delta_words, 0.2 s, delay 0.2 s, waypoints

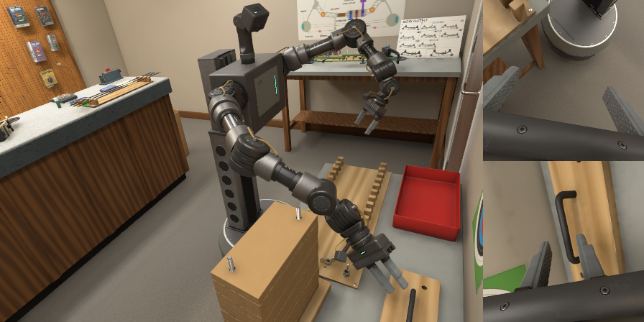R 290 704 498, 46 59 -66, -53 78 33, 33. L 484 660 1316, -53 85 -3, -6 0 100, 110. Base. Camera 785, -7 50 86, 99 14 0

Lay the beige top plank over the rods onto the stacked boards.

R right 10 down 15 near 15 tipaway 0 open 1 L up 1 B500500500
